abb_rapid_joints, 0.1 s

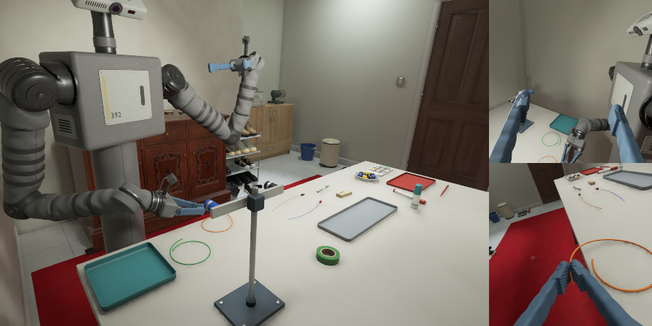R joints -23 6 -26 125 -153 62 -65, 315 86 22, 37 84 -40, 90 -44 -8, 0. L joints 25 38 44 125 -83 121 -59, 286 294 500, 11 -99 -7, -99 -10 -10, 124. Camera 879 -602 481, -47 83 -31, 86 50 2
T_ROB_R: MoveAbsJ [-22.9,6.3,-26.2,124.7,-153.4,61.9,-64.6], vmax, fine, tool0;
T_ROB_R: g_MoveTo 0.0;
T_ROB_L: MoveAbsJ [25.2,38.4,43.7,124.8,-83.0,121.0,-59.3], vmax, fine, tool0;
T_ROB_L: g_MoveTo 124.0;

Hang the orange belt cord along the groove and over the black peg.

T_ROB_R: MoveAbsJ [-14.0,8.4,-25.7,130.7,-155.6,75.2,-59.9], vmax, fine, tool0;
T_ROB_R: g_MoveTo 0.4;
